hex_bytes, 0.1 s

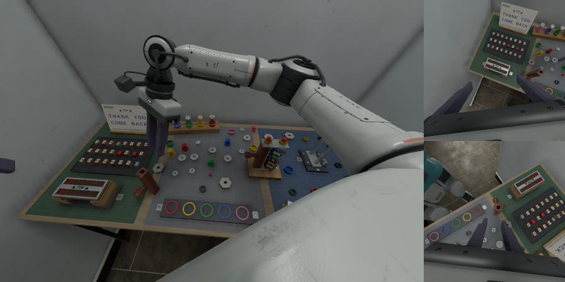R -174 340 278, -26 93 -27, -71 1 70, 40. L -442 222 110, -16 93 34, 91 0 42, 128. Base. Head -25 48. Camera 1360, 0 74 67, 100 0 0

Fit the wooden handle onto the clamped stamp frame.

89B8458E886280E70AAF6800800800800800800000800800800800800
